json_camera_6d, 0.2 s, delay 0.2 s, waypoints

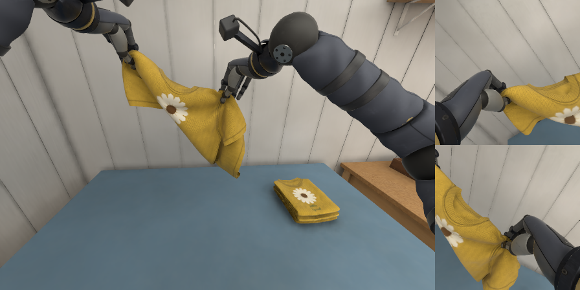R 17 -135 457, -40 61 69, -13 -78 62, 0, tips 16 41 125, 22 55 127, 2 50 127, -13 47 122, -28 49 109. L -208 -204 409, 2 48 88, -2 88 -48, 0, tips 11 -44 123, 22 -48 125, 4 -54 128, -12 -47 122, -28 -88 110. Base. Head -5 25. Camera 539, 0 -91 -42
{"right": {"position": [0.017, -0.135, 0.457], "rotation": [-0.909, -0.159, -0.385, -0.126, -0.777, 0.617], "gripper": 0.000, "thumb": [0.016, 0.041, 0.125], "index": [0.022, 0.055, 0.127], "middle": [0.002, 0.050, 0.127], "ring": [-0.013, 0.047, 0.122], "little": [-0.028, 0.049, 0.109]}, "left": {"position": [-0.208, -0.204, 0.409], "rotation": [1.000, 0.011, -0.025, -0.021, 0.877, -0.479], "gripper": 0.000, "thumb": [0.011, -0.044, 0.123], "index": [0.022, -0.048, 0.125], "middle": [0.004, -0.054, 0.128], "ring": [-0.012, -0.047, 0.122], "little": [-0.028, -0.088, 0.110]}, "base": [0.000, 0.000, 0.000], "head": [-0.089, 0.437]}

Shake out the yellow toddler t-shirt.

{"right": {"position": [0.000, -0.108, 0.462], "rotation": [-0.783, -0.303, -0.544, -0.191, -0.715, 0.673], "gripper": 0.000, "thumb": [0.021, 0.084, 0.098], "index": [0.018, 0.026, 0.112], "middle": [0.005, 0.037, 0.118], "ring": [-0.013, 0.048, 0.122], "little": [-0.028, 0.049, 0.109]}, "left": {"position": [-0.202, -0.221, 0.402], "rotation": [0.994, 0.047, -0.099, -0.088, 0.883, -0.461], "gripper": 0.000, "thumb": [0.021, -0.081, 0.100], "index": [0.017, -0.024, 0.112], "middle": [0.005, -0.035, 0.118], "ring": [-0.012, -0.047, 0.122], "little": [-0.027, -0.088, 0.110]}, "base": [0.000, 0.000, 0.000], "head": [-0.090, 0.437]}
